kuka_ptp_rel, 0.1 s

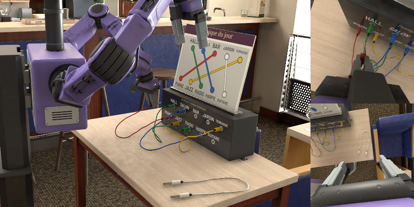R joints 161 65 67 95 49 157 -51, 398 -366 481, 25 2 -97, 25 -97 4, 94. L joints 131 28 53 121 70 79 -94, 460 111 146, 34 16 -93, 40 -92 -1, 12. Torso joints 732. Base. Camera -89 -1396 644, 33 90 -30, 94 -34 3

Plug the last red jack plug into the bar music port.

L: PTP_REL {A1 -1.73, A2 -4.38, A3 1.38, A4 -5.01, A5 1.16, A6 0.21, A7 -2.14}
L: GRIP(0.0)
